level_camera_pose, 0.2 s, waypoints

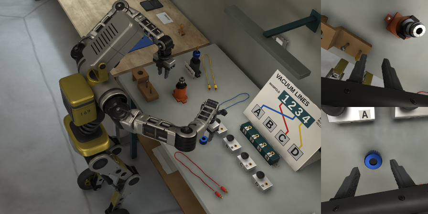R 285 1466 1113, 0 100 0, 61 0 -79, 62. L 73 1351 1417, 1 100 0, 75 0 -66, 32. Base. Camera 1530, 3 75 66, 100 -4 0
R571866528500600500561500421062 L518838604501600500575500434032 B500500500

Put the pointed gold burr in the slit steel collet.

R571866528500600499561500421062 L504847603500600500586500449032
